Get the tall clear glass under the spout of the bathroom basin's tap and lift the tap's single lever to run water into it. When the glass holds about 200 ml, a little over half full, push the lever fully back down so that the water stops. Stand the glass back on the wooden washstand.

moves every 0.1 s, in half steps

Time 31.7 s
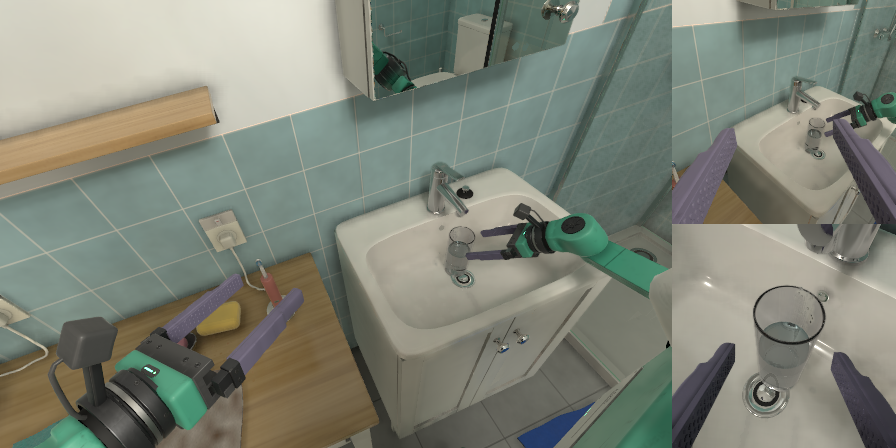C545 R569671390441563550564499577080e621613292 L470577304546527585589482458080e460615210

R495504503
R488512508
R479520517
R476526522
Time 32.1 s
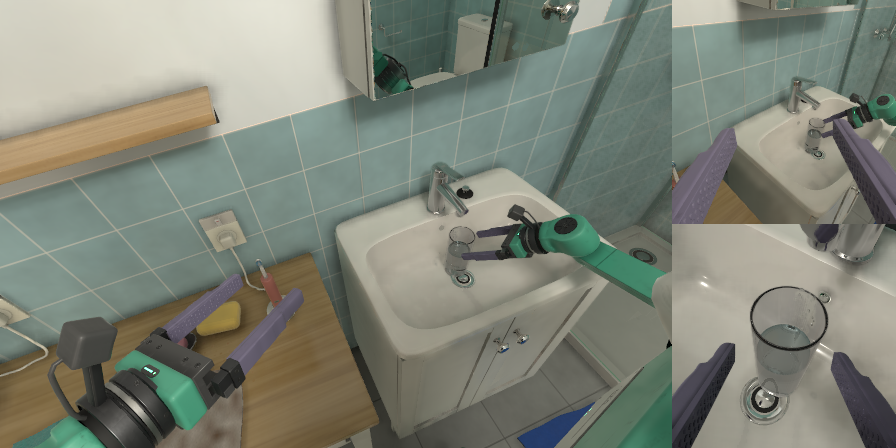C545 R566674392441563550564499577080e618615295 L470577304546527585589482458080e460615210

R473528524
R472528521
R474528520
R478522518
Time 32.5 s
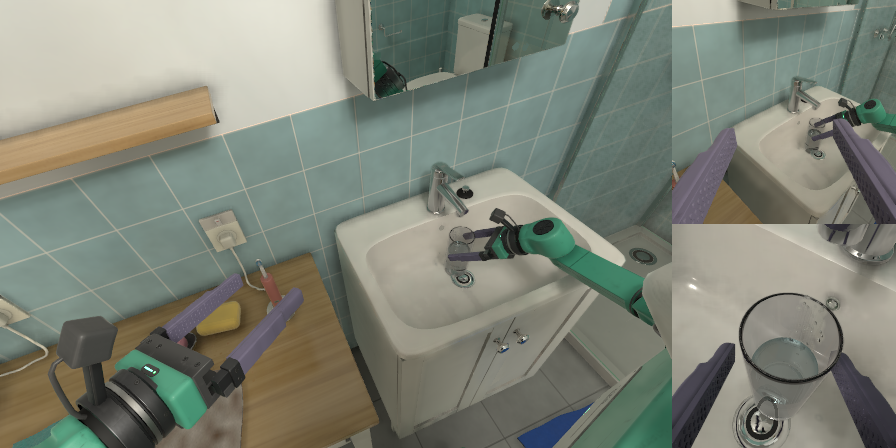C545 R560681397441563550564499577080e610618301 L470577304546527585589482458080e460615209

R484514511
R491508505
hold
R500498500
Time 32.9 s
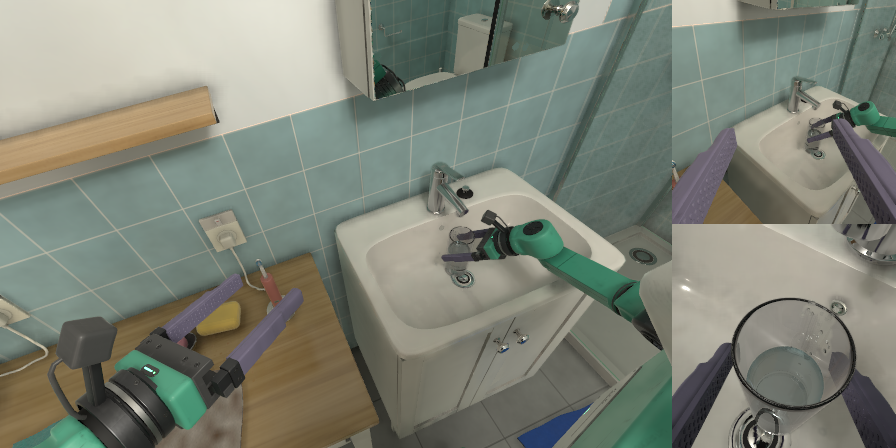C545 R557683399441563550564499577080e606619303 L470577304546527585589482458080e460615209

R502498498500500500460
R500498498500500500460
R500498498500500500460
R500498498500500500460
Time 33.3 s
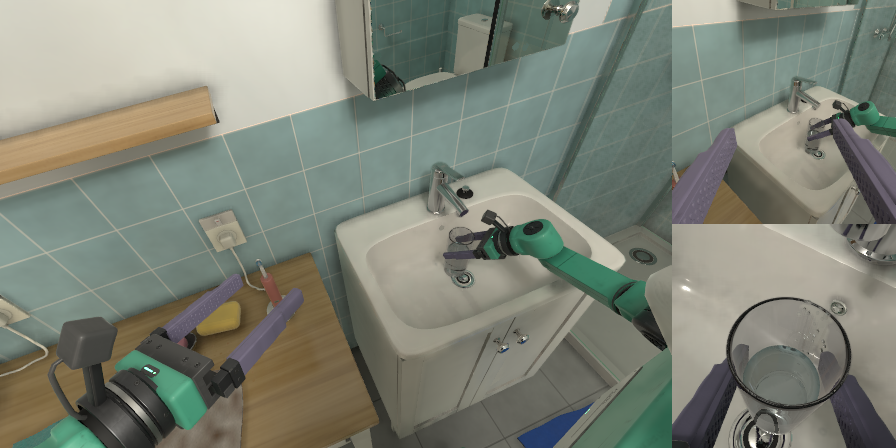C545 R557683399441563550564500577061e606619303 L470577304546527585589482458080e460615209

R502498500500500500490
R500498498500500500490
R500498498500502500490
hold
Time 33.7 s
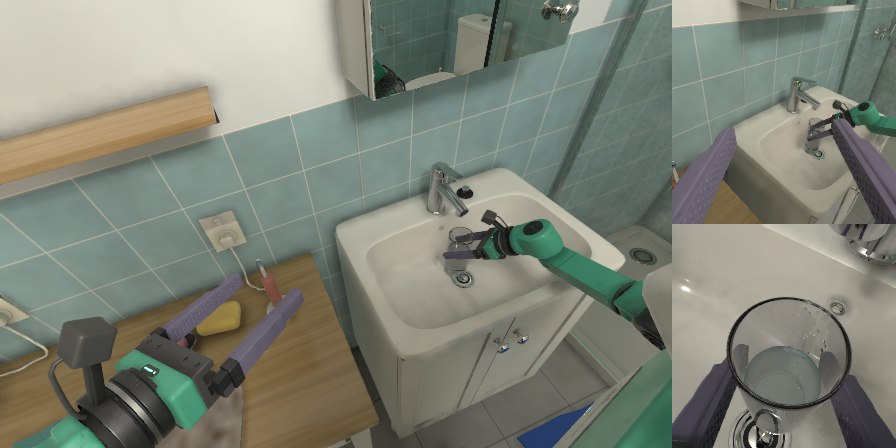C545 R557683399441563550565500576062e606619303 L470577304546527585589482458080e460615210

hold
hold
hold
R503490494
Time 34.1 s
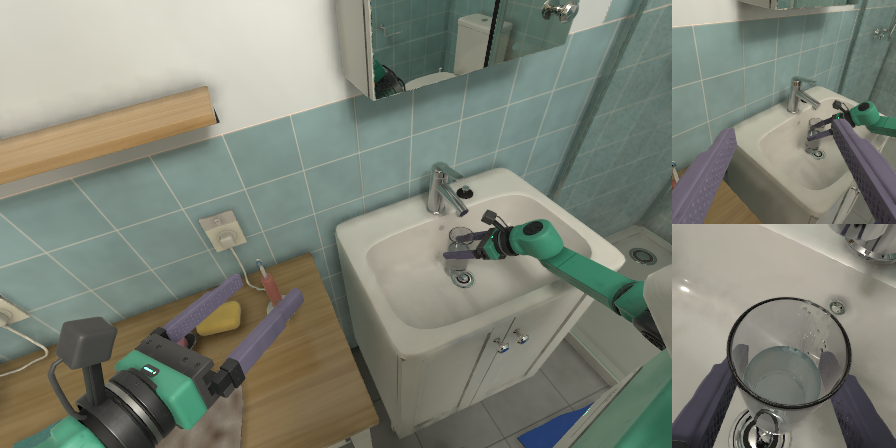C545 R558683399441563550565500576062e606619303 L470577304546527585589482458080e460615210

R506480489
R510468475
R514462456e544490461
R515458438500498500500e549486452
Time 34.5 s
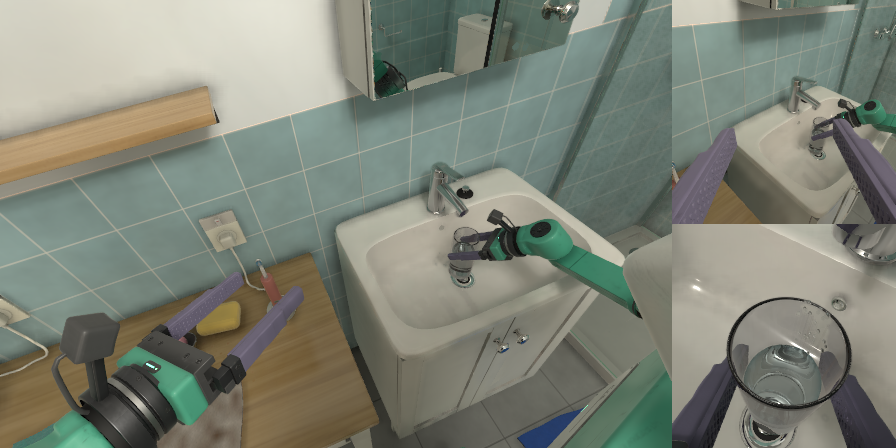C545 R560679394442564550565500576062e613617298 L470577305546527585589482458080e460615209

R508456432e549480454
R482446442500492500500
R453434455500484500500
R437424466502482502500
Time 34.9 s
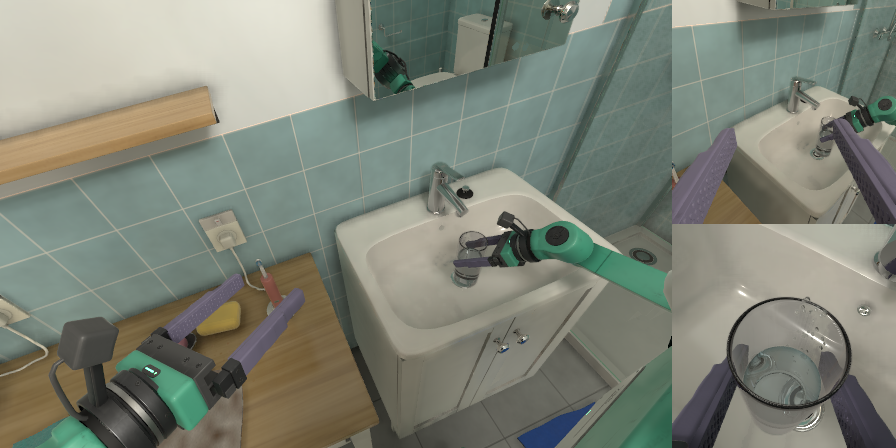C545 R558670382440565547562500579062e623611291 L470576304546527585589483458080e460615209

R430422469502482502500
R428420469502482500500
R426420469502482500500
R422426468502482502500
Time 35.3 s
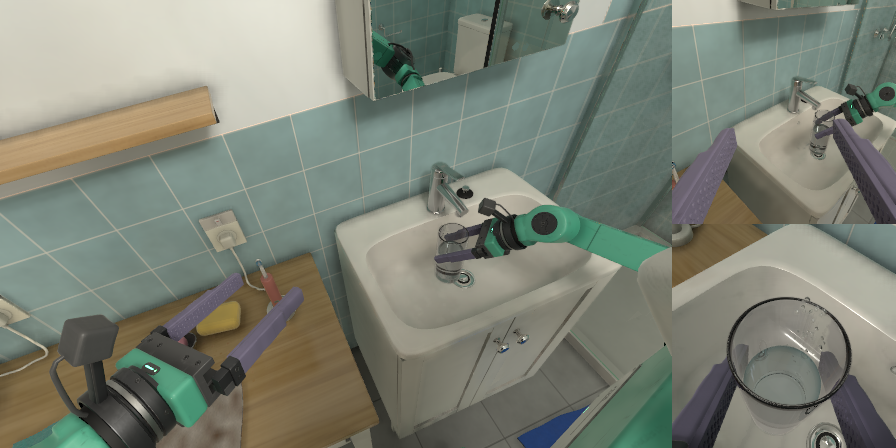C545 R543655376434565539550500586062e627605298 L470577304546527585589482458080e460615209

R419434465500482502500
R415442464500482500500e474504542
R411450462502482500500
R407460461502482502500
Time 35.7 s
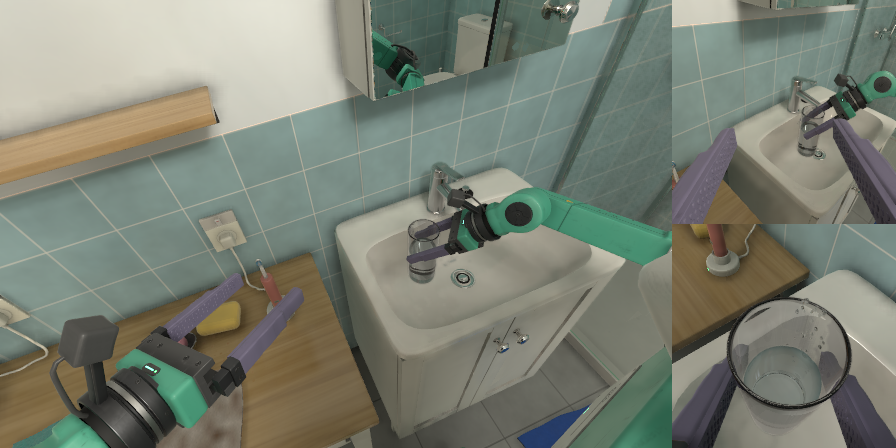C545 R524643368430565529538500592062e622605307 L470577304546527585589482458080e460615209

R408466459502482502500
R406474459502482502500
R406482459500482502500
R404488458500482502500
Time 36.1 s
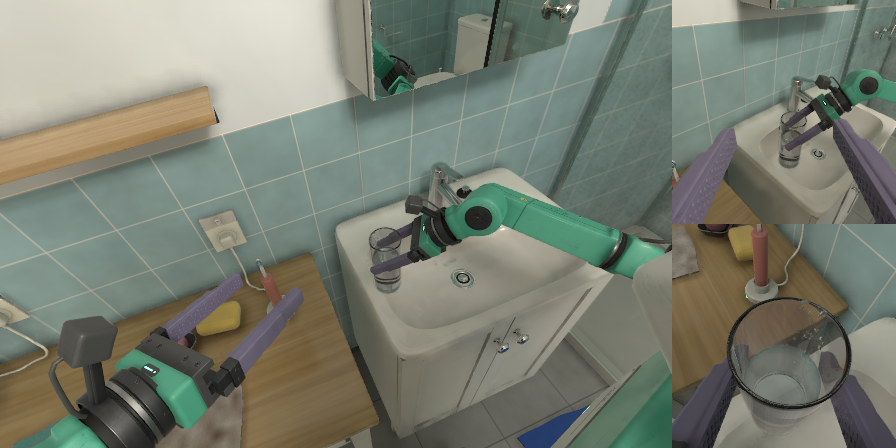C545 R501638359426565518524500597062e608610314 L470577304546527585589482458080e460615209

R404490458502482502500
R404490456502482500500e414520515
R404490456500482500500
R404492456500484502500
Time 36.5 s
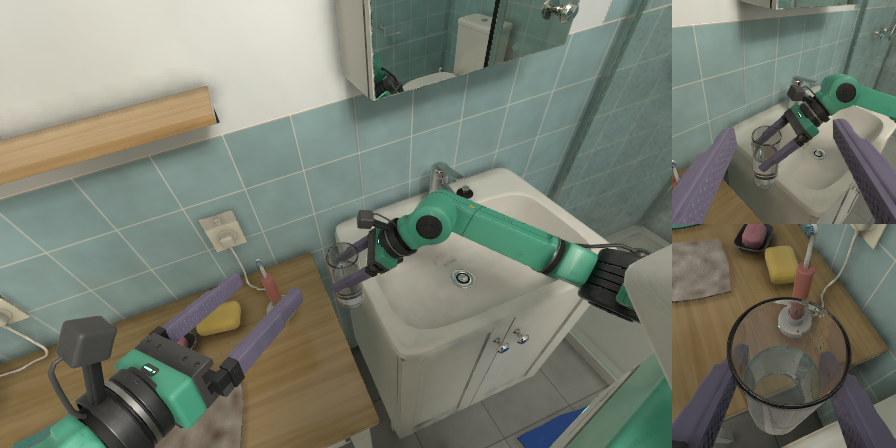C545 R479637350424565508510500599062e590614318 L469577304546527585589482458080e460615209

R406498459500484502500
R410512459500482502500
R419528463502482502500
R442556471502488500500
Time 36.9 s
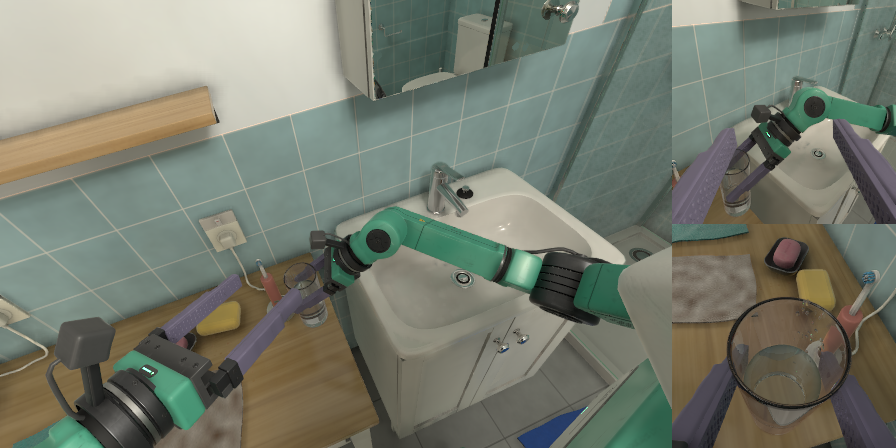C545 R459642342423564498497500600062e572614318 L469577304546527585589482458080e460615209

R469576482
R490580490
R501570496
R507552497
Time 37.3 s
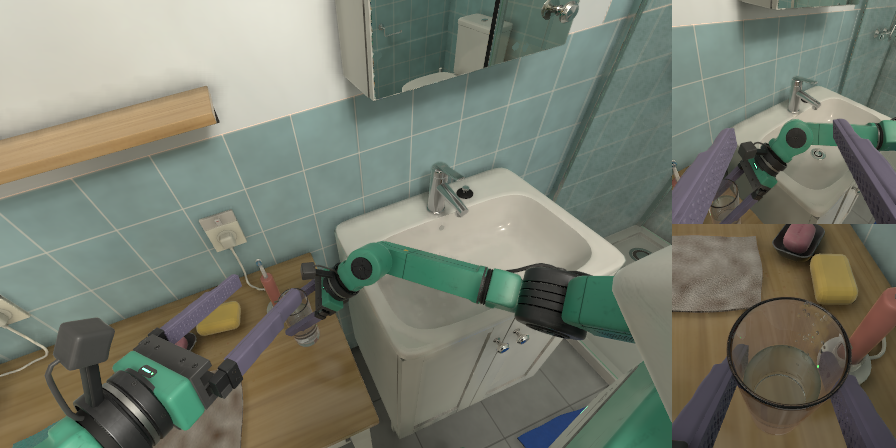C545 R454660340424564496495500600062e566616313 L469577304546527585589482458080e460615209

R505536497
R504522499
R504514499
R505510497
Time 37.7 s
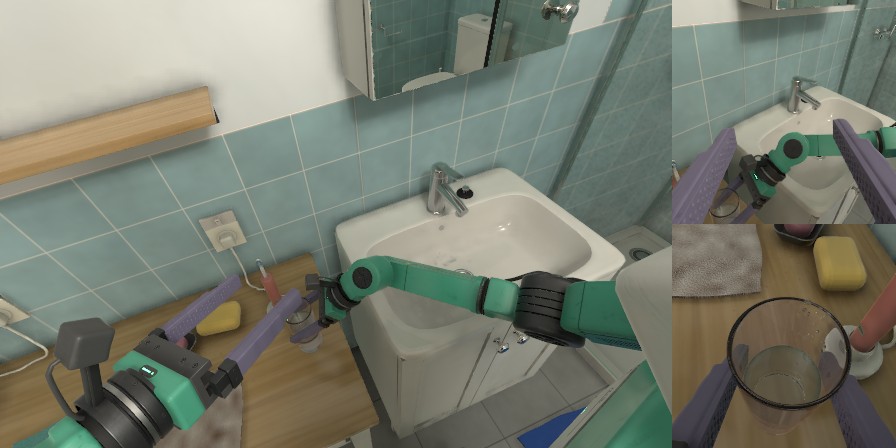C545 R454667340424565496495500600062e565617312 L469577304546527585589482458080e460615209

R504508499
R504502499
hold
hold
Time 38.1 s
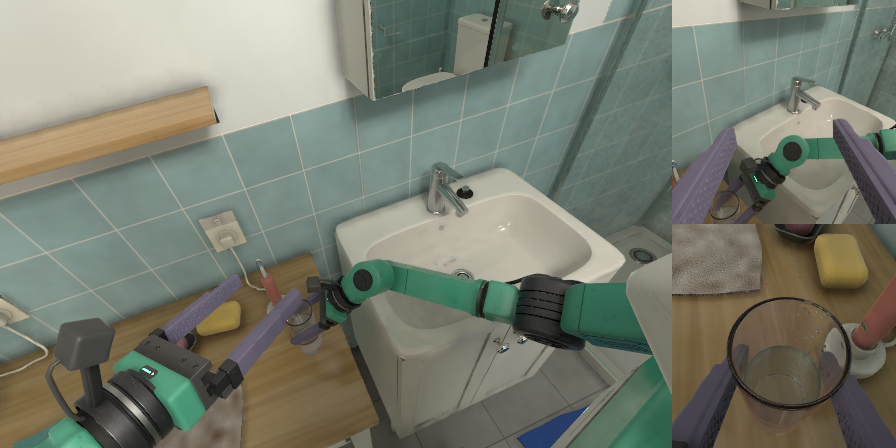C545 R454668339423564497495500600062e564618311 L469577304546526585589482458080e460615209

hold
R502500498500500500519
R502498498
hold
